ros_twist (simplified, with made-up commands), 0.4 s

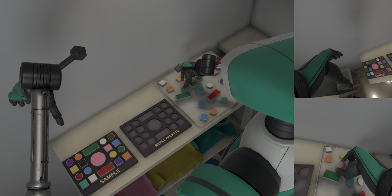R 515 -318 54, 13 16 -98, 81 -59 1, 11, tips 15 29 124, 15 66 125, 7 44 63, -10 42 56, -22 41 51. L 499 261 469, 0 0 -100, -100 0 0, 96, tips 15 12 123, 21 -106 124, 4 -106 125, -13 -107 122, -28 -104 102. Base. Camera -58 442 1096, 47 -44 -77, -74 -67 -7

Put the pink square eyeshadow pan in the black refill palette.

right_twist: {linear: {x: -0.033, y: 0.229, z: 0.002}, angular: {x: 0.00, y: -0.02, z: 0.48}}
right_gripper: {position: 0.000}
right_thumb: {thumb_x: 0.000, thumb_y: 0.000, thumb_z: 0.000}
right_index: {index_x: 0.000, index_y: 0.000, index_z: 0.000}
right_middle: {middle_x: 0.000, middle_y: 0.000, middle_z: 0.000}
right_ring: {ring_x: 0.000, ring_y: 0.000, ring_z: 0.000}
right_little: {little_x: 0.000, little_y: 0.000, little_z: 0.000}
left_twist: {linear: {x: 0.000, y: 0.000, z: 0.000}, angular: {x: 0.00, y: 0.00, z: 0.00}}
left_gripper: {position: 0.096}
left_thumb: {thumb_x: 0.000, thumb_y: 0.000, thumb_z: 0.000}
left_index: {index_x: 0.000, index_y: 0.000, index_z: 0.000}
left_middle: {middle_x: 0.000, middle_y: 0.000, middle_z: 0.000}
left_ring: {ring_x: 0.000, ring_y: 0.000, ring_z: 0.000}
left_little: {little_x: 0.000, little_y: 0.000, little_z: 0.000}
cmd_vel: {linear: {x: 0.000, y: 0.000}, angular: {z: 0.000}}
